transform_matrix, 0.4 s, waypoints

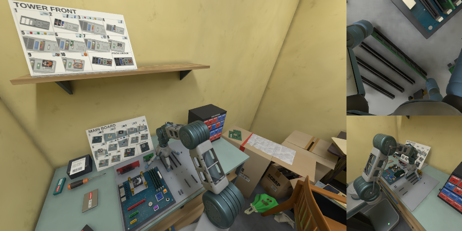R 550 -105 44, 0 4 -100, 100 0 0, 130, tips 0 -75 158, 126 0 136, 0 74 157, -126 0 136. Base. Camera 19 118 739, 76 -44 -48, -50 -87 0
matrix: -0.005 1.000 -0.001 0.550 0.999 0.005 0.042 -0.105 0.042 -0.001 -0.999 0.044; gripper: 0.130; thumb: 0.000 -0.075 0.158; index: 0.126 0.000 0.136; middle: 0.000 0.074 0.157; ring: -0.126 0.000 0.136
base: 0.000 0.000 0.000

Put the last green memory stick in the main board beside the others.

matrix: -0.005 1.000 -0.001 0.548 0.999 0.005 0.042 -0.103 0.042 -0.001 -0.999 0.067; gripper: 0.115; thumb: 0.000 -0.072 0.158; middle: 0.000 0.070 0.159; ring: -0.125 0.000 0.136
